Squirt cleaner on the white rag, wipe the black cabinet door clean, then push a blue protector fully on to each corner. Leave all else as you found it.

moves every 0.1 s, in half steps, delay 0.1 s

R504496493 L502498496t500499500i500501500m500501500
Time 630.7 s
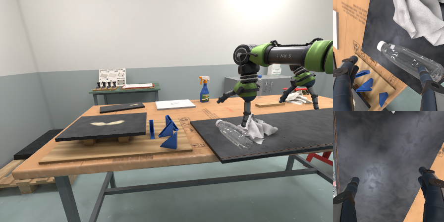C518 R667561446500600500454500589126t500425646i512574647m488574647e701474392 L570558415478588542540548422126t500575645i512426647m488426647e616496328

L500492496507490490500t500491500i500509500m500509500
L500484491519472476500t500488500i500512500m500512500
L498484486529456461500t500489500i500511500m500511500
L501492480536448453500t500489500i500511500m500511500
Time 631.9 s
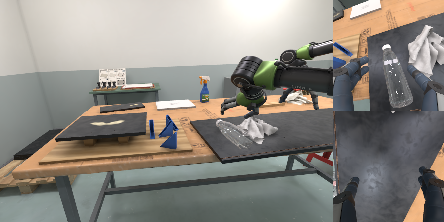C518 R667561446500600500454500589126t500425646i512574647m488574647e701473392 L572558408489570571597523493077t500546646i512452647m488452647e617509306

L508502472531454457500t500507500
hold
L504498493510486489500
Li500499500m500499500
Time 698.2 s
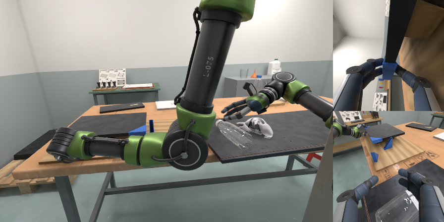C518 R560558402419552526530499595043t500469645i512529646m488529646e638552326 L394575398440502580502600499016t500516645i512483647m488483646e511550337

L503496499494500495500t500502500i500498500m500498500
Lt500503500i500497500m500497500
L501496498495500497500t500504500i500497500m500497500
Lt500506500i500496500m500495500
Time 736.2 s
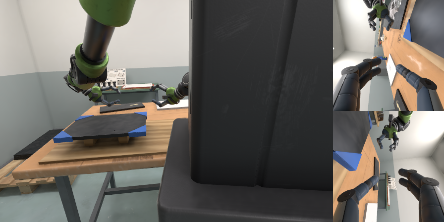C518 R482548464413504550498400504043t500469646i512530647m488530647e571539361 L430551475594521527482597487031t500525645i512476646m488477646e434507395

hold
hold
hold
hold
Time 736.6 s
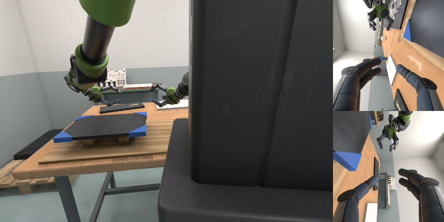C518 R482548464413504550498400504043t500469646i512530647m488530647e571539361 L430551475594521527482597487031t500525645i512476646m488477646e434507395

hold
hold
hold
hold
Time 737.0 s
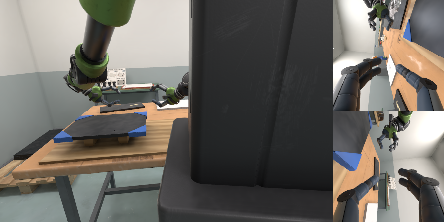C518 R482548464413504550498400504043t500469646i512530647m488530647e571539361 L430551475594521527482597487031t500525645i512476646m488477646e434507395

done
